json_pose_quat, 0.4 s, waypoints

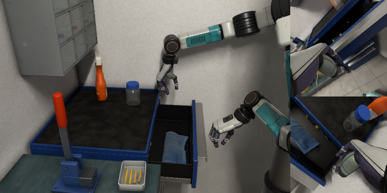R 557 44 202, -32 -38 -87, 62 61 -50, 32, tips 15 24 122, 21 71 123, 4 71 123, -12 72 120, -28 73 108. L 235 109 101, 3 2 -100, -78 -63 -4, 15, tips 15 -34 122, 21 -64 123, 4 -62 122, -13 -60 119, -27 -65 108. Camera -232 933 765, 66 -60 -45, -68 -73 -2
{"right": {"position": [0.557, 0.044, 0.202], "rotation": [0.079, -0.368, -0.894, 0.245], "gripper": 0.032, "thumb": [0.015, 0.024, 0.122], "index": [0.021, 0.071, 0.123], "middle": [0.004, 0.071, 0.123], "ring": [-0.012, 0.072, 0.120], "little": [-0.028, 0.073, 0.108]}, "left": {"position": [0.235, 0.109, 0.101], "rotation": [0.017, -0.901, 0.433, -0.009], "gripper": 0.015, "thumb": [0.015, -0.034, 0.122], "index": [0.021, -0.064, 0.123], "middle": [0.004, -0.062, 0.122], "ring": [-0.013, -0.060, 0.119], "little": [-0.027, -0.065, 0.108]}}

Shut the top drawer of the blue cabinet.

{"right": {"index": [0.021, 0.071, 0.122], "ring": [-0.012, 0.071, 0.120], "little": [-0.027, 0.073, 0.108]}, "left": {"position": [0.252, 0.116, 0.085], "rotation": [0.017, -0.902, 0.431, -0.009], "gripper": 0.003, "thumb": [0.015, -0.040, 0.122], "index": [0.021, -0.059, 0.122], "middle": [0.004, -0.055, 0.123], "ring": [-0.013, -0.052, 0.119], "little": [-0.027, -0.056, 0.107]}}
